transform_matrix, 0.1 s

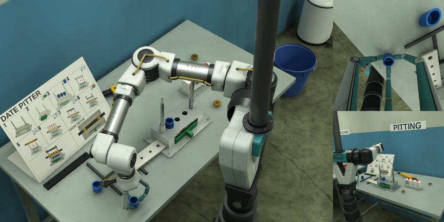R 354 152 36, -2 -10 -99, 17 -98 10, 30, tips 0 -21 199, 19 11 199, -19 11 199. Base. Camera -115 945 1503, 27 -62 -74, -92 -39 0
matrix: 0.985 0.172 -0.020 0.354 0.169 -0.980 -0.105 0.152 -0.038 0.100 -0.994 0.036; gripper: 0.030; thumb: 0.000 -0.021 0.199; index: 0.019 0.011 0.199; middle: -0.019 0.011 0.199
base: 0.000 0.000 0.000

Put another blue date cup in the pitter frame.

matrix: 0.985 0.171 -0.018 0.352 0.168 -0.980 -0.105 0.145 -0.035 0.101 -0.994 0.050; gripper: 0.016; thumb: 0.000 -0.015 0.197; index: 0.010 0.005 0.196; middle: -0.009 0.005 0.196
